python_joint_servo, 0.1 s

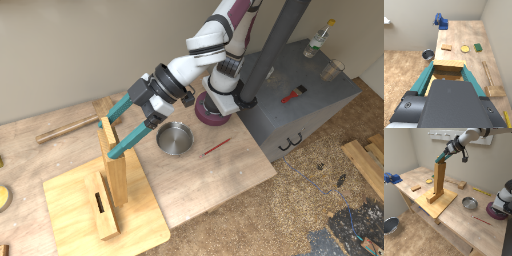R joints -36 4 94 -52 50 46, 456 208 426, 78 5 -63, -2 -100 -10, 64. Camera 454 441 826, -33 -41 -85, -88 45 13
arm.servo_j([-0.635, 0.069, 1.637, -0.899, 0.876, 0.807])
arm.gripper.move(0.064)

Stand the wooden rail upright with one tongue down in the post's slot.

arm.servo_j([-0.545, 0.137, 1.577, -0.819, 0.792, 0.739])
arm.gripper.move(0.054)
